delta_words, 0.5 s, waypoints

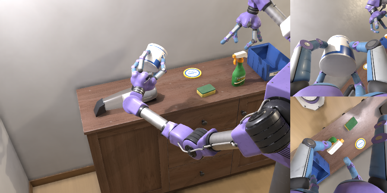R 470 947 1677, -25 97 -8, -45 -4 89, 64, tips 0 -45 178, 141 0 162, 0 39 177, -145 0 159. L -32 891 1460, 38 -35 86, 88 -14 -45, 98, tips 0 59 178, 59 0 178, 0 -58 178, -57 0 178. Camera 2031, -5 61 79, 100 8 0

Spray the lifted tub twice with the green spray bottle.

R right 24 down 11 away 8 tipnear 1 cw 2 tipright 4 open 5t500500501i505500496m500506502r499500499 L right 0 close 15t500492498i488502497m501511498r509500498
